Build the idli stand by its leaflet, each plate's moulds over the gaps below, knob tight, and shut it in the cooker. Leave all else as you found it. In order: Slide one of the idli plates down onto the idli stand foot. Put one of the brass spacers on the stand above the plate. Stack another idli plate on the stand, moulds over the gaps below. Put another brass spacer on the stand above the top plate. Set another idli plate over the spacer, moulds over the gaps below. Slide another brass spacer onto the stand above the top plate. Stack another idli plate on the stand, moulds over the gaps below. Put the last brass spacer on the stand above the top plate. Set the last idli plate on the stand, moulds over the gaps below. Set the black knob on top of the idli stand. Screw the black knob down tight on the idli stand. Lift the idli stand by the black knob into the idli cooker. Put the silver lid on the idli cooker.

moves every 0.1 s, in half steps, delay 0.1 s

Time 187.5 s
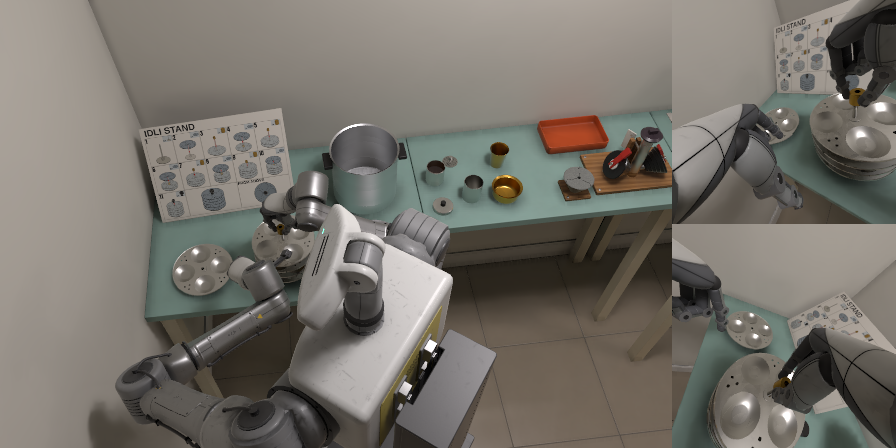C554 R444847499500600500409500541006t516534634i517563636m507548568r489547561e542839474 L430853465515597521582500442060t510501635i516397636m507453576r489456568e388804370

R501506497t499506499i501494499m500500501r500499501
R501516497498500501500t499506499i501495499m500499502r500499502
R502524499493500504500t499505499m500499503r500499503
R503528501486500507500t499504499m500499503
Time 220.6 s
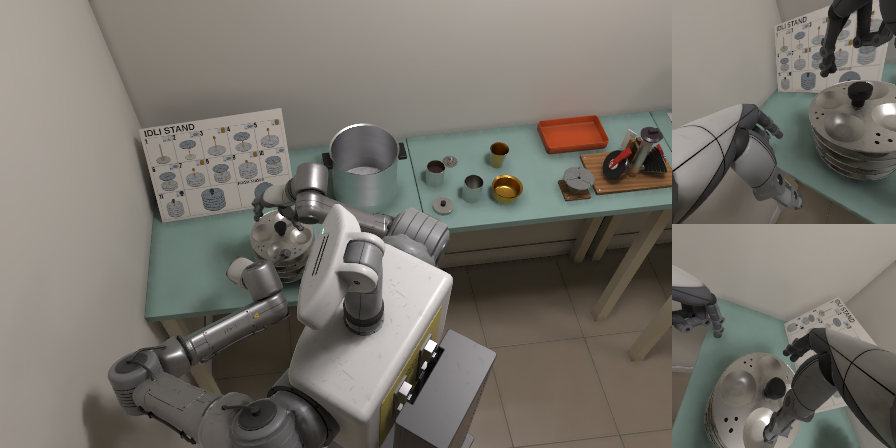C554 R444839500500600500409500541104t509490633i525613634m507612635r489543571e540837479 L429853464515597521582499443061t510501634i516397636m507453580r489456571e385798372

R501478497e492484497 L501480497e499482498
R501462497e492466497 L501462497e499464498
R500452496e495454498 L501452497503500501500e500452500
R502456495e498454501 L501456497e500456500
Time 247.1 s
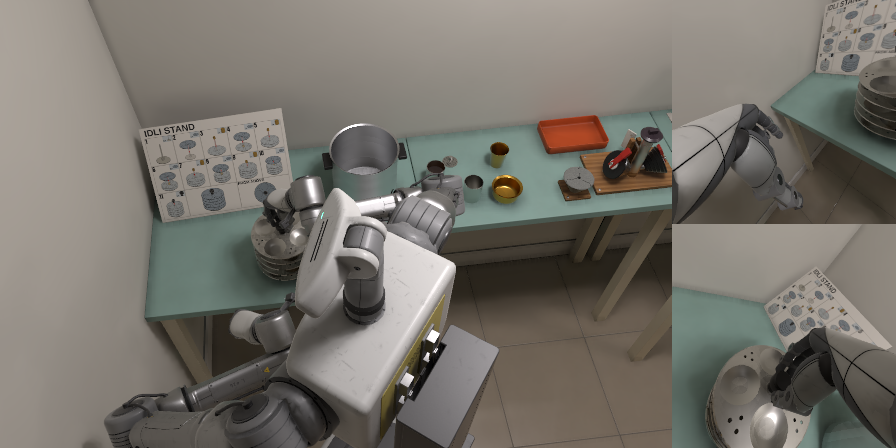C554 R445846503500600499431501573026t515529634i526572635m507571635r488547560e550812492 L432853428509597525594500466061t510501634i516397636m507453580r489456571e386804350

R503498496502536499500t500500499
R503498496502512499500t500500499i500501500m500501500
R502498499502482499500t500500501i500501500m500501500
R501498497502456499500t500498501i500503500m500503500
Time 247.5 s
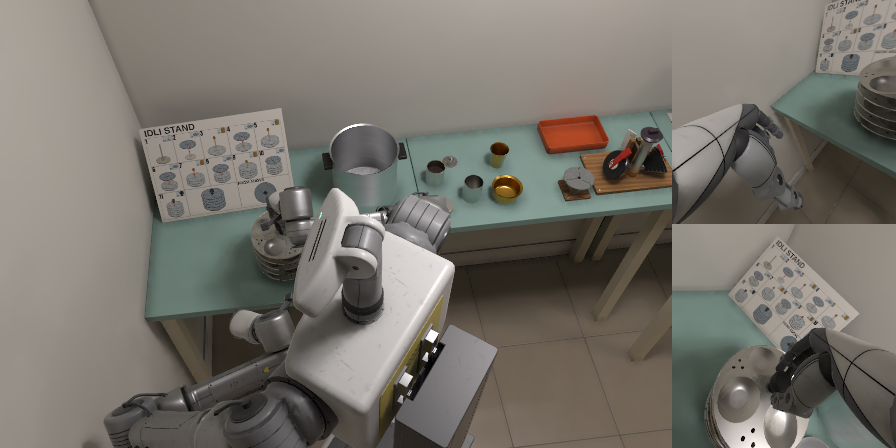C554 R445846503500600500454500589030t515527634i526573635m507573635r488547560e543819487 L432853429509597525594500466061t510501634i516397636m507453580r489456571e386804350

R501498497500428500500t499494500i500507500m500507500r500499503
R501498497500408500500t499495500i500505500m500506500r501497507
R502498499500396500500t500497500r501497507
R501496497498392501500r500498507
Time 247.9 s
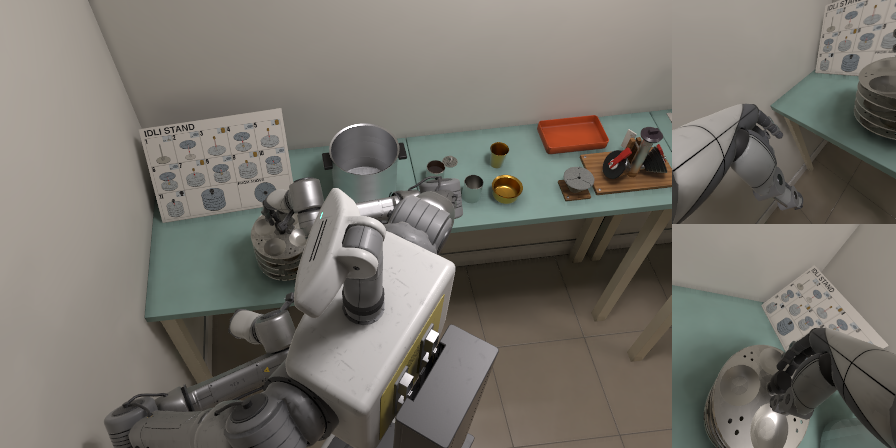C554 R445846502501600501416501554041t514522634i526579635m507579635r489544565e555804498 L433853429509596525594500466061t510501634i516397636m507453580r489456571e386804350

R501494497498392501500
R501494497496394502500r500500503
R502496499496396502500
R501496502498396501500
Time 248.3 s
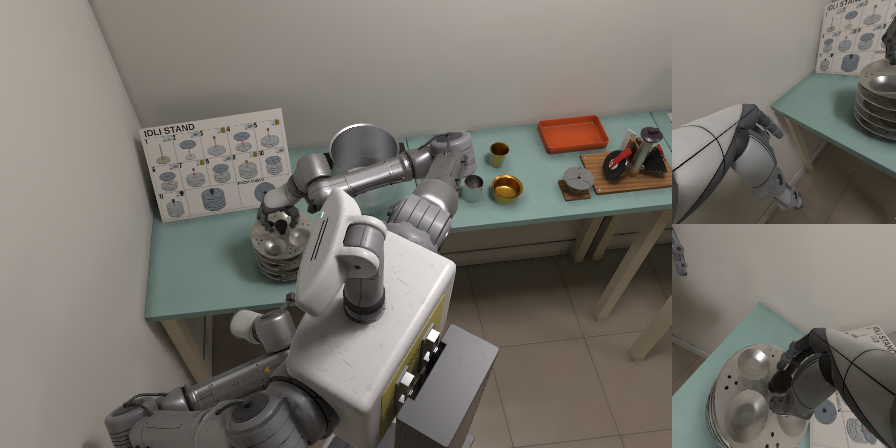C554 R445846502502600501400502491042t514521634i526579635m507580636r489543570e557784509 L432853429509597525594500466061t510501634i516397636m507453580r489456571e386804350

R501494502498394501500
R501492497496392502500
R499492494496392500500
R499494494497392499500
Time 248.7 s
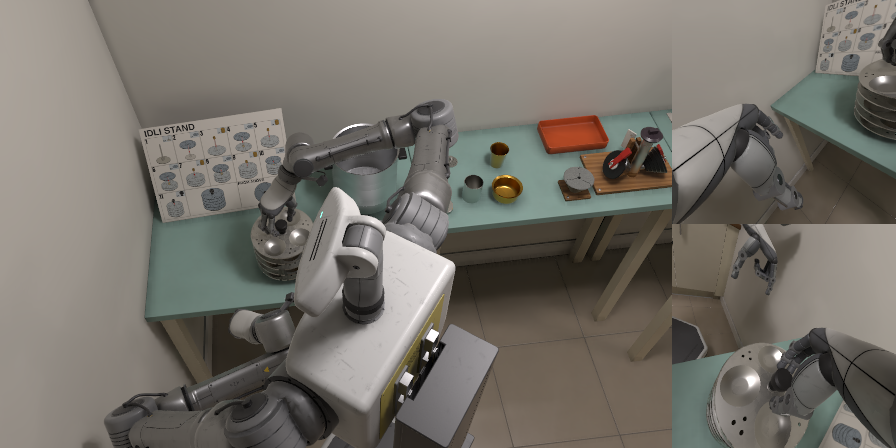C554 R446846503500600501439501420042t514521634i526579635m507580636r489543571e540772518 L432853429509597525594500466061t510501634i516397636m507453580r489456571e386804350

R499496494499392498500
R499496494499396498500t500503500i500499500m500498500
R498494496499414498500t501506500i500496500m500495500
R500494496499436498500t501506500m500495500
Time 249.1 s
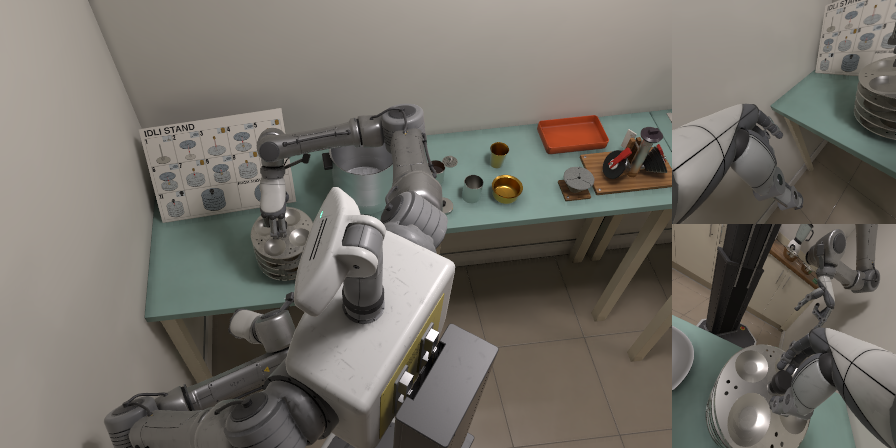C554 R445846503499600500508500400039t514523634i526578635m507579635r489543571e522776518 L432853429509597525594500466061t510501634i516397636m507453580r489456571e386804350

R503496496501464497500t501505500i500496500m500495500
Rt501505500i500496500m500495500
R501498497t500500499i500496500m500495500
R500498496500500500500i500496500m500500499
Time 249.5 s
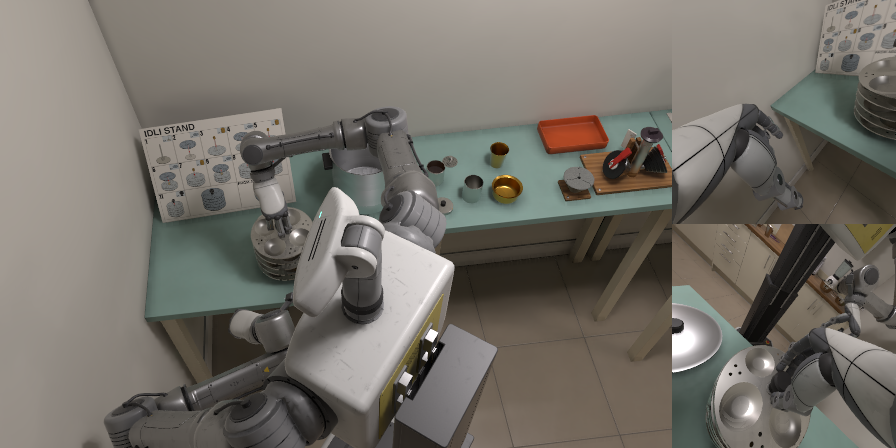C554 R446846503500600500529500404029t515528635i526573635m507573636r489543571e518776518 L432853429509597525594500466061t510501634i516397636m507453580r489456571e386804350

Ri500496500m500500499
Ri499495500
R501498497500504500500t500506499i499499499m500496499
R501498497500520500500t501510499i499497499m500494499r500500497
